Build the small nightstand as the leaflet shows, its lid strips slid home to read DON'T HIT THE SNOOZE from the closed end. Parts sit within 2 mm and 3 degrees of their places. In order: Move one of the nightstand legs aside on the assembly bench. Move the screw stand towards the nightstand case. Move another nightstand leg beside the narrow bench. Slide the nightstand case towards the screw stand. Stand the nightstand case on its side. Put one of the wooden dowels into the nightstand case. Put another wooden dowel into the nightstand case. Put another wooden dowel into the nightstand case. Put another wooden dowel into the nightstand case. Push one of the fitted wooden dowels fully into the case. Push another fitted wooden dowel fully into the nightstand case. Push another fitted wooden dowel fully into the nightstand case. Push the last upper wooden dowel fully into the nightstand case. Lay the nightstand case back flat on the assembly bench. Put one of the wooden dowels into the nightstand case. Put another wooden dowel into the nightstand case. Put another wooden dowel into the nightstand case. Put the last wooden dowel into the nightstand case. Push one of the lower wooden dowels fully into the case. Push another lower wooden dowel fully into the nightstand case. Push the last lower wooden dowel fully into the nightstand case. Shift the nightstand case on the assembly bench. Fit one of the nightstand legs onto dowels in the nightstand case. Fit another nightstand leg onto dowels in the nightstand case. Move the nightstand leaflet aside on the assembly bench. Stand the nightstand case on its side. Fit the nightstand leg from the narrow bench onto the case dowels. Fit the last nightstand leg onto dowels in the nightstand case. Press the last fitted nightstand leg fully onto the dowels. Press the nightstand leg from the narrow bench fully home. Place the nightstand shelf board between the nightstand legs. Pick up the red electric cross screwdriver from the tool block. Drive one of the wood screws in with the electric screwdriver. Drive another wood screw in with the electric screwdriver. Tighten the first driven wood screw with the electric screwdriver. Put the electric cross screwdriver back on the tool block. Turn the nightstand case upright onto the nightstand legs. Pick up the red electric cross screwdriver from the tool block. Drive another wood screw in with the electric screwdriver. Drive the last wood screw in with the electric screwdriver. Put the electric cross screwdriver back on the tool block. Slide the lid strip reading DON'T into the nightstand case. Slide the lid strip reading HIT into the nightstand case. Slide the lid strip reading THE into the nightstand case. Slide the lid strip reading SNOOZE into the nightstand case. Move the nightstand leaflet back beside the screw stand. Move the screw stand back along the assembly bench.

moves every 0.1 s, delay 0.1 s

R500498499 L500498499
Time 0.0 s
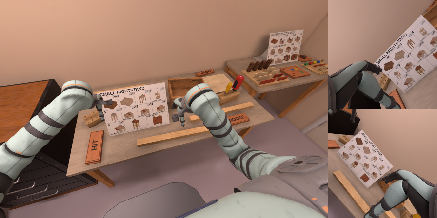C549 R515608335500600500468500595080t513490603i518589604m503590605e570615292 L431610344500600500532500405081t513510603i518411604m503410605e393588265 E481547

R506493505503499501500
R515484514508497504500
R523477521511496506500
R529472526513496507500
R531470529515495507500
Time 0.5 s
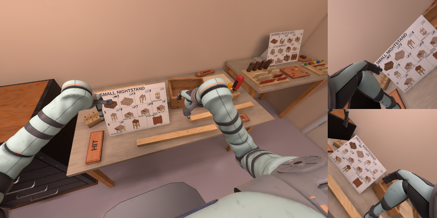C549 R523599344492599514464484592080t513490603i518589604m503590605e579613291 L430610344500600500532500405081t513510603i518411604m503410605e393588265 E481547

R531470529516495507500e515498492
R530471529516496507500e509500493
R529471529515496507500e507499496
R530471530515495507500e504498499
R530471530515495507500e501498501
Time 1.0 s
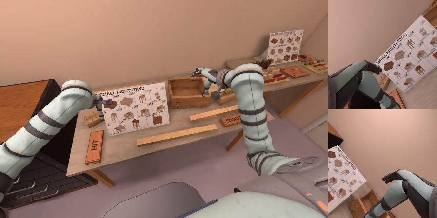C549 R540583362477589539460454579080t513490603i518589604m503590605e585611289 L430610344500600500532500405081t513510603i518411604m503410605e393588265 E481547

R530471529516495507500e499497505
R530471529516496508500e498496508
R526475526513496507500e497496510
R520480520511497505500
R512486512507498503500
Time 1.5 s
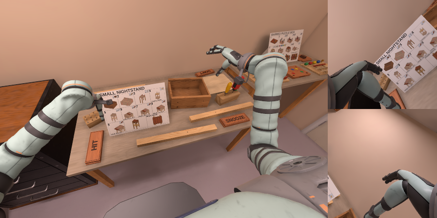C549 R553570376463574556461433563080t513490603i518589604m503590605e585609292 L430610344500600500532500405081t513510603i518411604m503410605e393588265 E481547

R504493504
hold
R499499498501501500500
hold
hold
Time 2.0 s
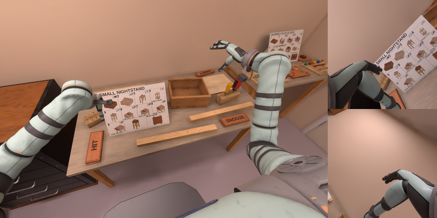C549 R555568379461571559462429559080t513490603i518589604m503590605e584608294 L430610344500600500532500405081t513510603i518411604m503410605e393588265 E481547

R499500499 L500500499
R499503499e512500497 L500504499e501506501
R499508498e521502495 L500509498e500512501
R500513498e520507496 L500513498e500518502
R500516499e518510497 L499516499e500521502
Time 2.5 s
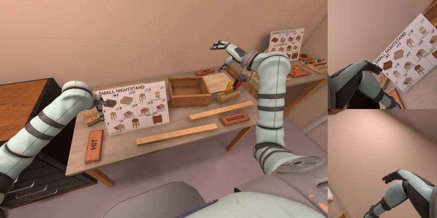C550 R555568378461571559462429559080t513490603i518589604m503590605e591606290 L431611343500600500532500405081t513510603i518411604m503410605e393588264 E481547

R500520499e517513496 L499520499e500524502
R499523499e515515496 L499524499e500526502
R499523499500500500500e513515496 L499524499e499526502
R499521499e511515498 L499522499e499525503
R499520498e510515499 L500519499500500500500e499524504
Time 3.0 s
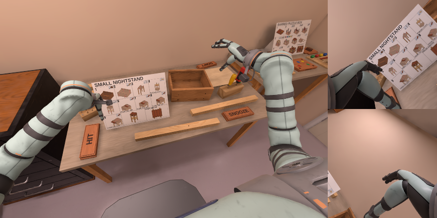C551 R557569375462571559462429560080t513490603i518589604m503590605e599602284 L432612339500600500532500405081t513510603i518411604m503410605e394589261 E481547

R499519498e509515500 L500519499e499524504
R500519499e508515500 L499520499e498524504
R500519499500500500500e508515500 L499520499e498524504
R499520499e507516500 L500520498e498525504
R499519499e507516501 L500519498e498524505
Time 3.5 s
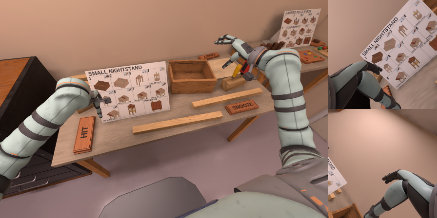C553 R558568370462571559462430560080t513490603i518589604m503590605e606597278 L433611335500600499532499405081t513510603i518411604m503410605e395589258 E481547

R499519498e507516500 L499520499e498524505
R499520498e507516500 L499521499e498525505
R500520499e507516500 L500520499e498525505
R500519499e506515501 L500519499e498524506
R499519499499499500500e506515501 L499519499499500500500e497524506
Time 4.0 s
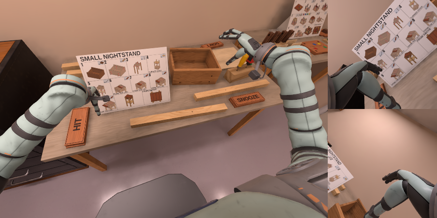C556 R561567364462571559462430560080t513490603i518589604m503590605e612593271 L436609328500600499532500405081t513510603i518411604m503410605e395590254 E481547

R499519498e506515501 L499520498e497525506
R499519498e506516500 L499519499e496525506
R499518499e505515500 L500518499e496524507
R500517499e505515500 L500518499e496523507
R500517498e505515500 L500518499e496523507
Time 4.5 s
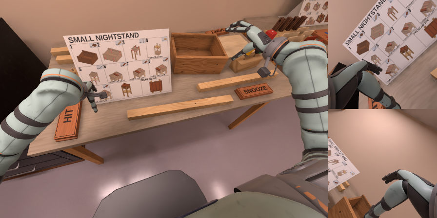C559 R563564357462572558461430560080t513490603i518589604m503590605e618587263 L438607321500600499531499405081t513510603i518411604m503410605e396589251 E481547

R499517498e505515500 L500518498e495523507
R499518499e505514500 L499517498e494522508
R499517499501500500500e505514500 L499517499e493521509
R500516498e505513499 L500516499e492519510
R500513498e505511500 L500513499501500500500e491516511
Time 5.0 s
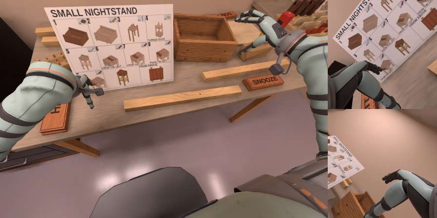C563 R566559348462571559462430560080t513490603i518589604m503590605e624580254 L441602314500600499531499405081t513510603i518411604m503410605e395586248 E481547

R499508497e505508501 L500508499e490510512
R500504497501500500500e504502500 L500504498e491502509
R500499498e503497499 L500500498e494496504
L499498498e498496500
hold
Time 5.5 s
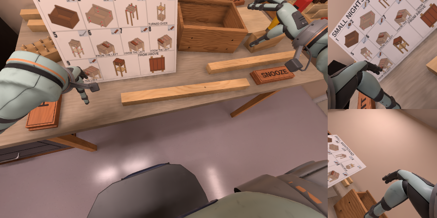C565 R568553342462571560462429560080t513490603i518589604m503590605e628573247 L443596309500600500530500405081t513510603i518411604m503410605e392580248 E481547

L500501499500500500500
hold
L502500499500500499500t500498501i500502501m500503500
L514500501500500496500t500492501i500508501m500508500
L528500503501500494500t500494501m500501500
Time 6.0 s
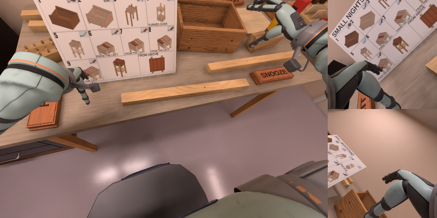C565 R568554343462571560462429560080t513490603i518589604m503590605e628573248 L444596309501600500530500405081t513509604i518412605m503412605e392580248 E481547

L538501505501499492500t500487503i500508502m500505501
L544501506501499490500t500498500i500501500m500502500
L546501506501500490500t500498499i500503499m500504499
L546501505502501491500i500500499m500504500
R499498498 L546501506502501492500t500499499i500501499m500504500
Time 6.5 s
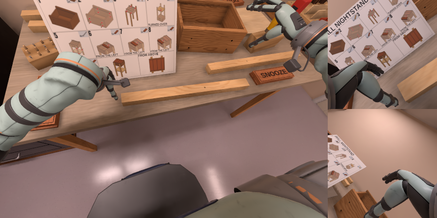C565 R568554342462571560462429560080t513490603i518589604m503590605e628573247 L467597313517599501531496405067t513500605i518422606m504419605e404583257 E481547

L547501506502501492500t500484500i500511500m500507500e535510512
L547501506502501492500t500499500i500501500m500502500
L547501506502501493500
L546501506502501494500
L546501506503502494500e527493513
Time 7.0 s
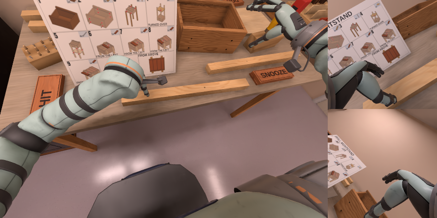C565 R568554342462571560462429560080t513490603i518589604m503590605e628573248 L494599317529595503528495404061t513497605i518424605m504423605e423587264 E481547

L546500506503503494500e523486515
L546500506503503495500e527489512
L546500506504503495500e531493507
L544500506504503495500e531494505
L536500505504502496500e526494503
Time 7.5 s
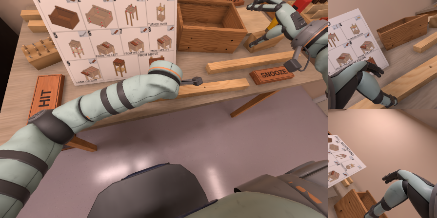C565 R568554342462571560462429560080t513490603i518589604m503590605e628573247 L520600321538592507523497403063t513498604i518423605m504423605e439582270 E481547

L527500503503502497500e520495502
L514499501
hold
hold
hold
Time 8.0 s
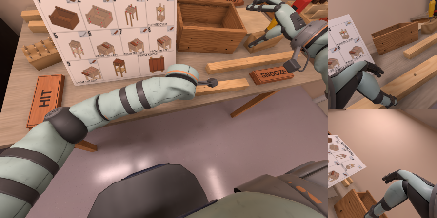C565 R568554342462571560462429560080t513490603i518589604m503590605e628573248 L530600322541591509521500402063t513498604i518423605m504423605e448580272 E481547

hold
hold
hold
L499497498
hold
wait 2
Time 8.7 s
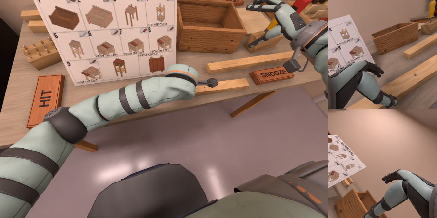C565 R568554342462571559462429560080t513490603i518589604m503590605e628573248 L530600322541591509521500402063t513498604i518423605m504423605e448580272 E481547

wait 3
L505510500
L510521501
L510522501e506498501
L508518500e503491505
L506513500e503492505
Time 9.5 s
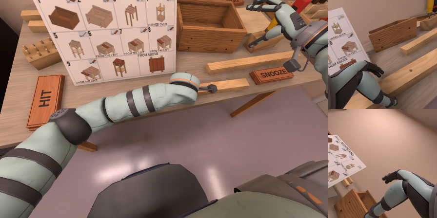C565 R568554342462571559462429560080t513490603i518589604m503590605e628573248 L534608323541591509521500402063t513498604i518423605m504423605e450581271 E481547

L504509500e504494503
L502505499e503497501
hold
hold
hold
Lt500497500i500503500m500503500
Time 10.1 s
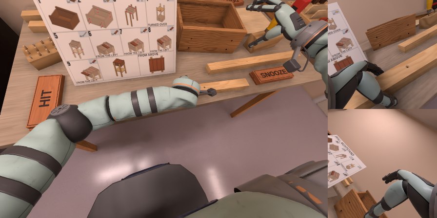C565 R568554342462571559462429560080t513490603i518589604m503590605e628573248 L535612323541591509521500402063t513498604i518423605m504422605e451578272 E481547

Lt500495500i500505500m500505500
Lt500495500i500505500
Lt500495500i500505500m500505500
Lt500495500i500505500m500505500
Lt500495500i500505500m500505500
Lt500495500i500505500m500505500
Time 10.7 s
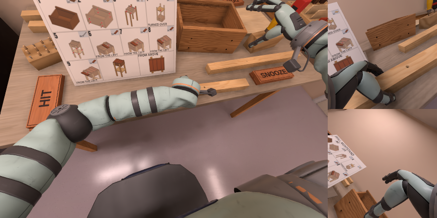C565 R568554342462571559462429560080t513490603i518589604m503590605e628573248 L535612323541591509521500402047t513490604i518432605m504430605e451578272 E481547

Lt500496500i500505500m500505500
Lt500501500i500505500m500505500
Li500505500m500505500
Li500505500m500505500
Li500505500m500505500
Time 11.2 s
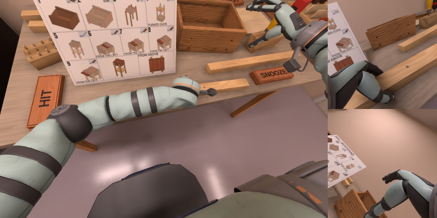C565 R568554342462571559462429560080t513490603i518589604m503590605e628573248 L535612323541591509521500402039t513490604i518438605m504438605e451578272 E481547

L500498499i500500499m500505500
Lt500493499i500504499m500502499
Lt501479497i500512497m500504498
Lt502468492i499519495m500508497
L499498499t502474494i499516496m500508498
Lt502477495i499515496m500507498
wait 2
L499487499
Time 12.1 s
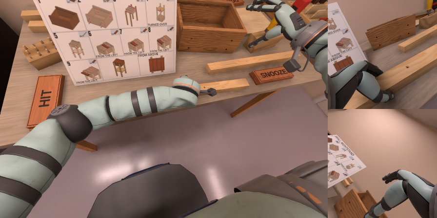C565 R568554342462571559462429560080t513490603i518589604m503590605e628573248 L535612323541591509521500402035t513487604i517441605m504440605e451578272 E481547

L499475499
L500471499t503474493i500517494m500508497
L500473498t503470492i500519494m500509497
L499482498t503467490i500521493m500510497
hold
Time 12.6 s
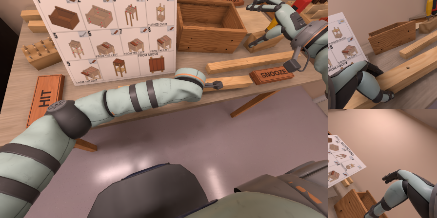C565 R568554342462571559462429560080t513490603i518589604m503590605e628573247 L535602323541591509521500402034t512487604i518441605m503440605e451575274 E481547

hold
Lm501511496
hold
hold
hold
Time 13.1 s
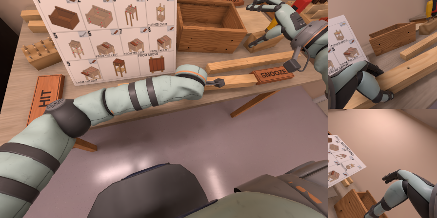C565 R568554342462571559462429560080t513490603i518589604m503590605e628573247 L535601323541591509521500402034t511487604i519441605m504440605e451574274 E481547

Lt506467490
hold
hold
L490483496501497500500e494495503
L480469493501494500500e488492505
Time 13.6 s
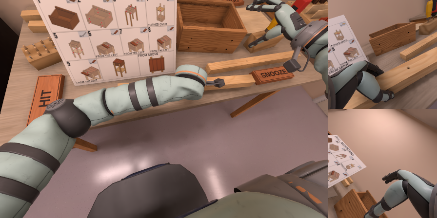C565 R568554342462571559462429560080t513490603i518589604m503590605e628573247 L535600323541591509521500402034t513487605i519441605m504440605e450574274 E481547

L472461492500493500500e484492505
L467457492500492500500e483491505
L465457492500492500500e482489504
L463458493500492500500e482487504
L461459494500491500500e476477507
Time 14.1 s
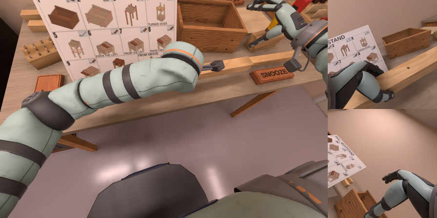C565 R568554342462571560462429560080t513490603i518589604m503590605e628573247 L519580320540590515535500406034t513487605i519441605m504440605e441569277 E481547

L460460495500491500500e469466508
L459462495500492500500e468464505
L457463496500491500500e467465501
L456464496500491500500e462455497
L455465496500491501500e458446491
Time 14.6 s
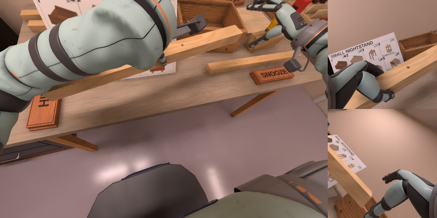C565 R568554342462571559462429560080t513490603i518589604m503590605e628573247 L497560318538590522549500413034t514487605i519441605m505440605e422549278 E481547

L453466496500491500500e460454485
L452467497500491500500e463463481
L452469498499491500500e465467478
L452471499499491500500t505467489i498521492m500510497
L451473499500491500500
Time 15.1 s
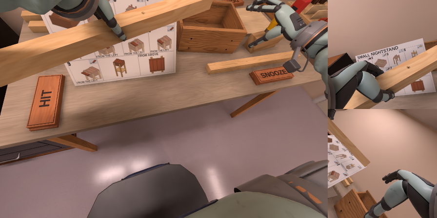C565 R568554342462571560462429560080t513490603i518589604m503590605e628573247 L474546318535590527562500421034t513487605i519441605m504440605e405531270 E481547

L450475499501490500500
L450476500501490500500e476494478
L450478500500490500500e479499480
L449481501500490500500t502468490i499522492
L448483501500490500500
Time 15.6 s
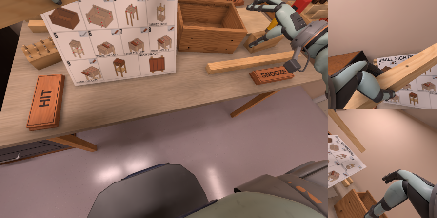C565 R568554342462571559462429560080t513490603i518589604m503590605e628573247 L447534318530589533575500433034t516487604i518440605m504440605e391525257 E481547

L448486501500489500500
L448488502500489500500
L447491502501489500500t500468490e488507485
L447495503501488500500e489510487
L447499503500487500500e491510489
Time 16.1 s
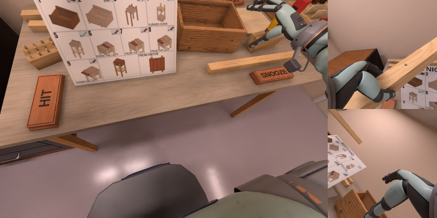C565 R568554342462571559462429560080t513490603i518589604m503590605e628573247 L419528320524589538586499449034t516487605i517440605m504441605e382525246 E481547

L448503503500487500500
L449508504501487501500
L451514505501486501500
L453520505500486500500
L457526505500486500500
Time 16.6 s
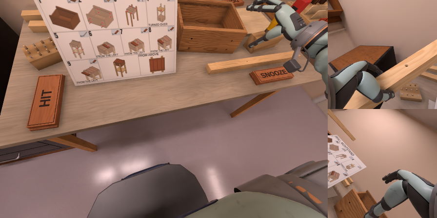C565 R568554342462571560462429560080t513490603i518589604m503590605e628573247 L390532324513589544596499472034t514487604i517440605m504440605e377530240 E481547

L462533505501485500500e498522501
L468538505501485500500e500527505
L474543505501486500500
L480547505501487500500
L486549505501488500500
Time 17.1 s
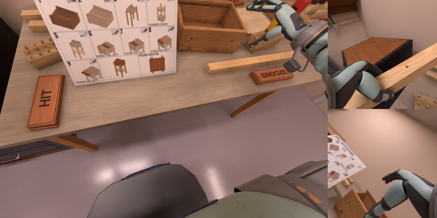C565 R568554342462571559462429560080t513490603i518589604m503590605e628573247 L369552327502589546600498499034t513486604i517440605m504440605e376541239 E481547

L490550504500488500500
L495551503500489500500
L499551503501490500500t501468490
L502551502501490500500
L504551502500491500500
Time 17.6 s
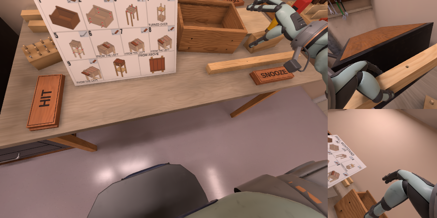C565 R568554342462571559462430560080t513490603i518589604m503590605e628573247 L364583330492589546598498522034t513486604i517440605m504440605e379557242 E481547

L505550501500493500500
L504546500501495500500
L502535499e507514504
L501524498
L501514498
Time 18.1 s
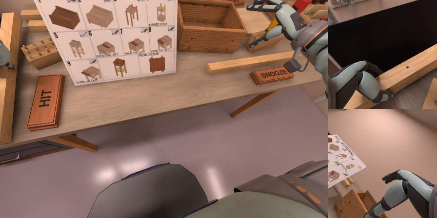C565 R568554342462571559462430560080t513490603i518589604m503590605e628573247 L365607331487588545595498532034t511486604i517440605m504439605e383566244 E481547

L501508498
L500502499
hold
hold
L500499499500500499500
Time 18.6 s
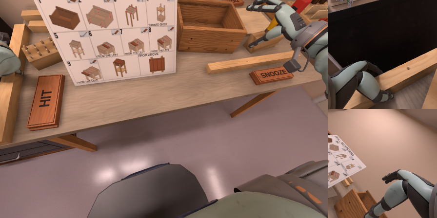C565 R568554342462571560462429560080t513490603i518589604m503590605e628573247 L365612331487588545595498531034t511487604i517441605m504440605e383568245 E481547

Lt505468490m500510497
hold
L500498499
hold
hold
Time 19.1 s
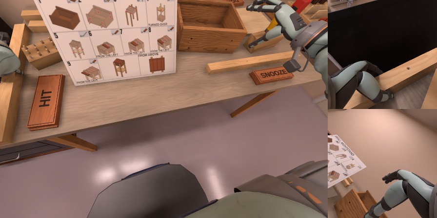C565 R568554342462571559462429560080t513490603i518589604m503590605e628573247 L365612331488589545595497531034t512487604i517441605m504440605e383568245 E481547

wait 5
Lt505469491i500521493m500509497
Lt502485498i500510498m500505499
Lt499500500i499500500m500500501
Lt500501500i499499500m500499500
Lt500501500i500498500m500498500
Lt500501500i500498500m500497500
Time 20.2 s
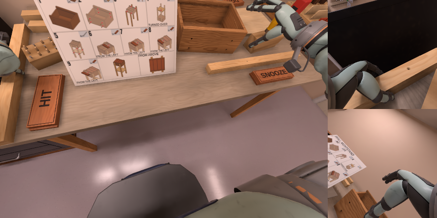C565 R568554342462571559462429560080t513490603i518589604m503590605e628573247 L365612331488589545595497531038t511490605i517440605m504439606e383568245 E481547

Lt500502500i500497500m500497500
Lt501506499i500491500m500492500
Lt501509500i501486500m500487500
Lt501508500i501488500m500487500
Lt501504500m500492500
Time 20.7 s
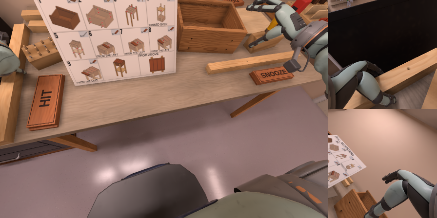C565 R568554342462571559462429560080t513490603i518589604m503590605e628573247 L365612331488588545595497531057t512497604i517427605m503427606e383568245 E481547

Li500497500
hold
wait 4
L501495497
L501490494
L502481489
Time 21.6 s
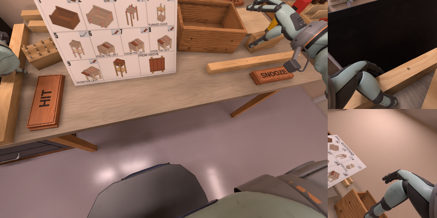C565 R568554342462571559462429560080t513490603i518589604m503590605e628573247 L365611331488588545595497531064t513499604i518422605m503422606e383567244 E481547

L504472485
L506466485500503502500
L510464487500508506500
L512464490500512508500
L512466492500514509500
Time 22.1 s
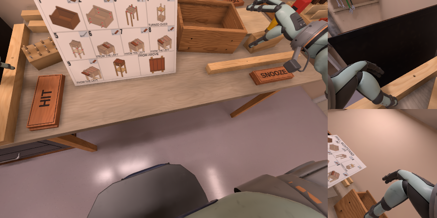C565 R568554342462571560462429560080t513490603i518589604m503590605e628573247 L369595324486587547597503523064t513499604i518422605m503422606e377561237 E481547

L512467494501515510500
L512468494501515510500
L512469493501515510500
L512470493501515510500
L512471493501515510500
